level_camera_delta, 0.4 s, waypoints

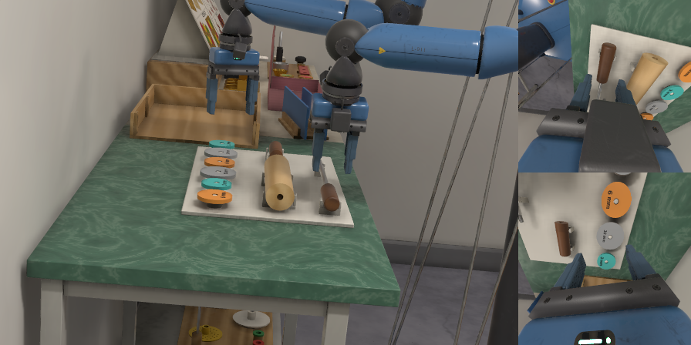R -29 353 1742, 1 100 -1, -95 0 -31, 74. L 163 382 1461, 0 99 14, -100 0 -1, 46. Base. Camera 476, 2 27 96, 100 -9 0

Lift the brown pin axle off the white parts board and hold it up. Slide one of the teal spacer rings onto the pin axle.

R486531565500536500500 L500501500500500500500 B500500500
